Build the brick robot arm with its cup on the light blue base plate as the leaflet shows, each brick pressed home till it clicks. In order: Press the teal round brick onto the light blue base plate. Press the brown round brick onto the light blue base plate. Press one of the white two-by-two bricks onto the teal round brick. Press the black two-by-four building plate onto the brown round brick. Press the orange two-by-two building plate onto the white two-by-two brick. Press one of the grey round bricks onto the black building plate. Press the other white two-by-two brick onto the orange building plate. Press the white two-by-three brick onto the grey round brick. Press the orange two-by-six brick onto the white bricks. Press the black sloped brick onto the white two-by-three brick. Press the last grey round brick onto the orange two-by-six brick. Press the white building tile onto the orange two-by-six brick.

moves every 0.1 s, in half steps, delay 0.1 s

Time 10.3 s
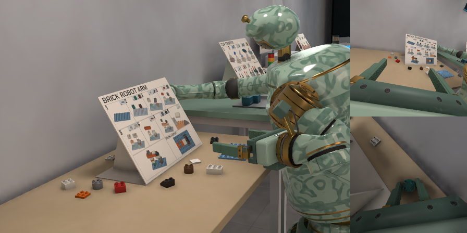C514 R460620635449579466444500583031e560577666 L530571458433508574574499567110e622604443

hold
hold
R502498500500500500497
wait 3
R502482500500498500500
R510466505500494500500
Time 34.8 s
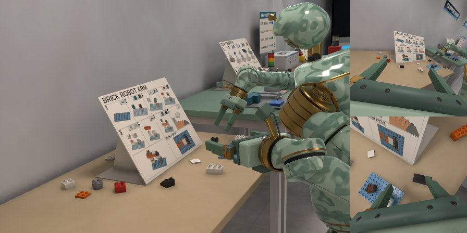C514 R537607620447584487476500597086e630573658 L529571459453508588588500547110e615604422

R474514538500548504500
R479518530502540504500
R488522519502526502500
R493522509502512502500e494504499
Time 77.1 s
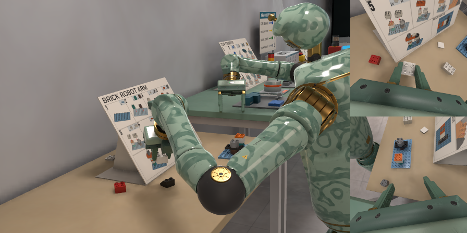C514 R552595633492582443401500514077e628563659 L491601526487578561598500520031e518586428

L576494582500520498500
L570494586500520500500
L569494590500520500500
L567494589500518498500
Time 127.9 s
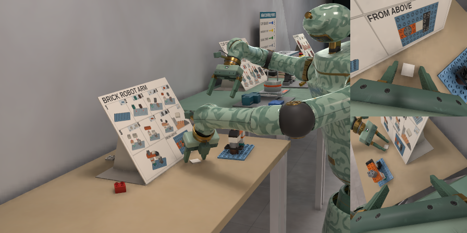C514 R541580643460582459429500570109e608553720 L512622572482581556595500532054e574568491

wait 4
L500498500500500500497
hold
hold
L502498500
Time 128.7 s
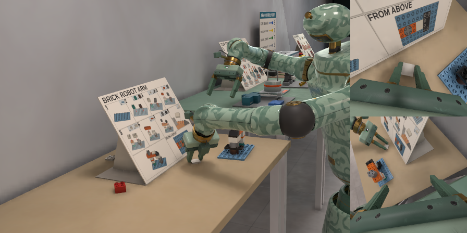C514 R541580643460582459429500570109e608553720 L512622572482581556595499532031e574568491

L502494500e500492498
L502476500e500482496
L504454500e501474494
L514428505500506500500e500464496
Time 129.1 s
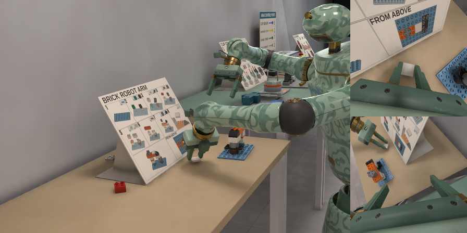C514 R541580643460582459429500570109e608553720 L513618572482581556595500532031e574565490

L527410513500514500500e502454496
L550406525500526500500
L572412538500538500500
L590430546500548500500
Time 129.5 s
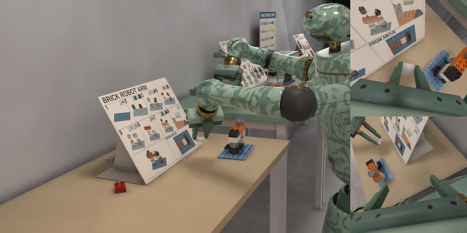C514 R541580643460582459429500570109e608553720 L522599577491581558599500515031e574556490

L599450551500554502500
L603472551500554500500
L601486551498554500500
L590504544498548500500
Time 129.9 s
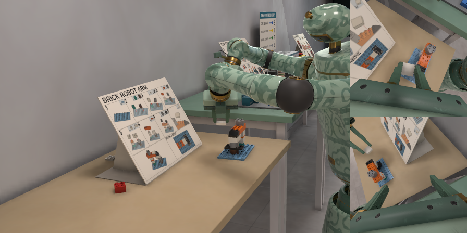C514 R541580643460582459429500570109e608553720 L542592587513581557597501477031e573552493

L573516536500540500500
L544524521500524498500
L517522506500510498500
L504512500
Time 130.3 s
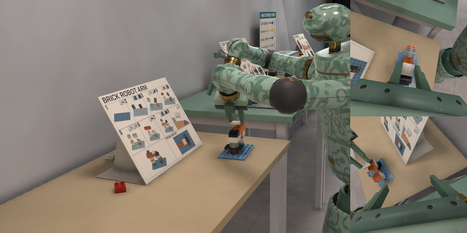C514 R541580643460582459429500570109e608553720 L552596592524581553591500459031e571554497

hold
hold
L502500500
L502502500500500500490
L500506502500498500500
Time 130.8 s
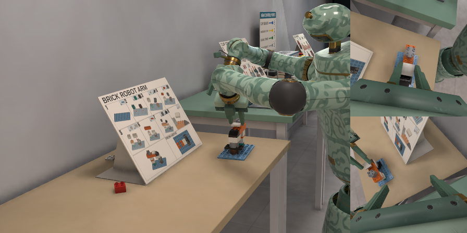C514 R541580643460582459429500570109e608553720 L552597592524581553591500458031e571555497

L498510504
L498510502
L500508500
L500510500
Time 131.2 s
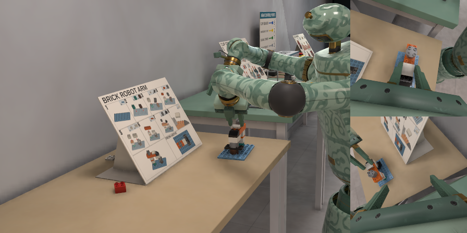C514 R541580643460582459429500570109e608553720 L552599593524581554591500459031e570556497

L500512500
L500514500
L500518500
hold
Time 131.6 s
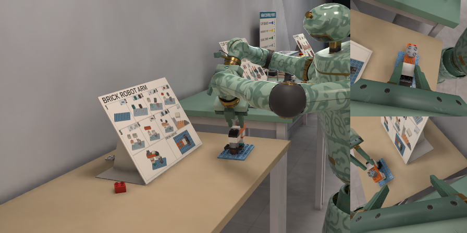C514 R542579643460582459429500570109e608553720 L552600593524581554591500459031e570557497

hold
hold
L502512500
L502508500498500502514
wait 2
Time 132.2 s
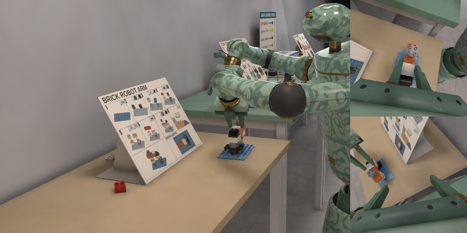C514 R541580643460582459429500570109e608553720 L552601593524581554591500459045e570557497

hold
L502494500
L500476500
L500450498
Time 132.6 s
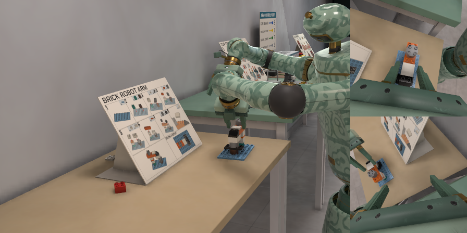C514 R541580643460582459429500570109e608553720 L552599593524581553591500459045e570556497

L501420492500496500500
L501400486500492500500
L499394472500486500500e521442476
L497402453500480500500e530446461
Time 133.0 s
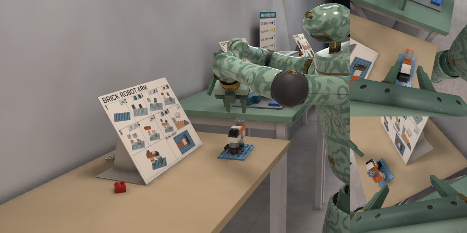C514 R541580643460582459429500570109e608553720 L551580590520581555594500465045e573546495

L495418433500472500500
L492434419500466500500
L490454404500462498500
L488474398500462498500
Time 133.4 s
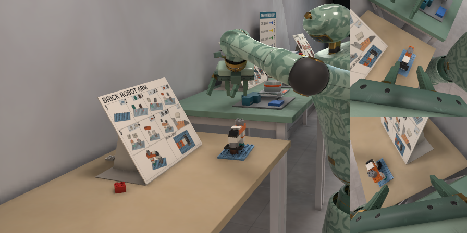C514 R541579643460582459429500570109e608553720 L549566573507581558599500488045e583540481

L489490396498466500500
L490500400498474500500
L494506421498484500500
L496508445498492500500
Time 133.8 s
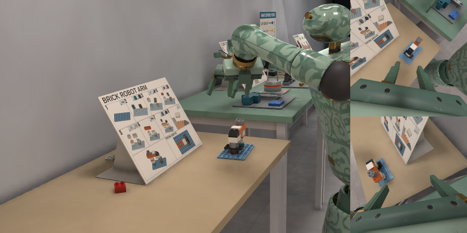C514 R541579643460582459429500570109e608553720 L547565553495581558600500508045e595543468

L497506474
L499502492
hold
hold
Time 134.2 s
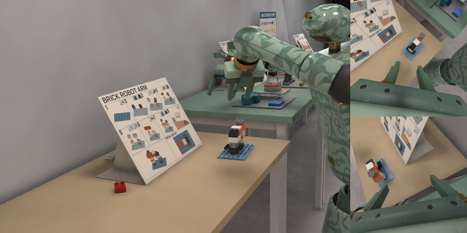C514 R541580643460582459429500570109e608553720 L547566550495582557600500509045e596544467

hold
hold
hold
hold
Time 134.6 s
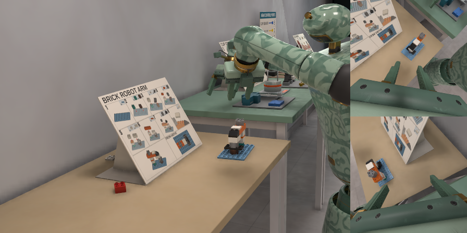C514 R541579643460582459429500570109e608553720 L547566550495582557600500509045e596543467

hold
hold
hold
hold
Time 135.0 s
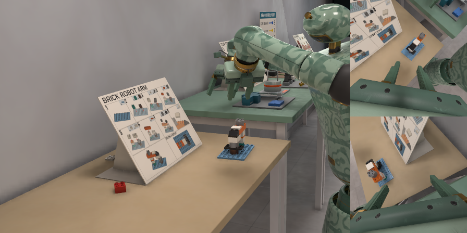C514 R541579643460582459429500570109e608553720 L547566550495582557600500509045e596543467

done
